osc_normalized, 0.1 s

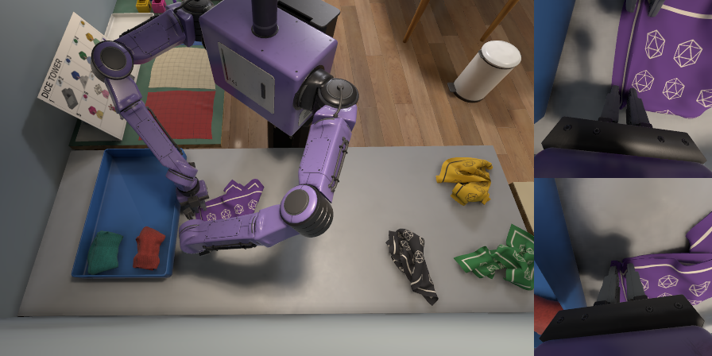R 442 22 797, 10 16 -98, -85 53 0, 17. L 513 131 796, -7 -12 -99, -85 53 -1, 17. Base. Camera 526 426 1757, -31 -28 -91, -65 76 -1

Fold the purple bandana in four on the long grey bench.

[-0.005, -0.001, -0.001, 0.007, -0.005, -0.013, 0.65, 0.000, 0.000, 0.000, 0.000, 0.000, 0.000, 0.64, 0.000, 0.000, 0.000]
